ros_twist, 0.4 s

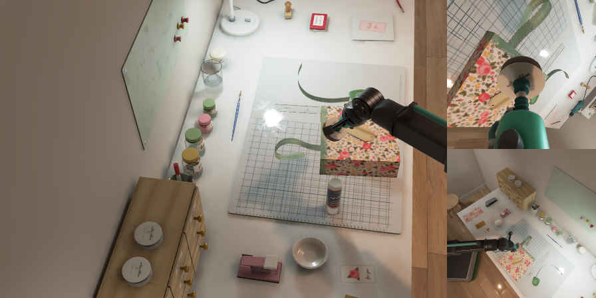R 890 123 170, 49 7 -87, 83 25 49, 0. Camera 24 951 1502, 57 -30 -76, -55 -83 -8

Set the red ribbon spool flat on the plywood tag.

twist: {linear: {x: 0.001, y: -0.137, z: -0.056}, angular: {x: -0.09, y: 0.71, z: -0.17}}
gripper: {position: 0.000}
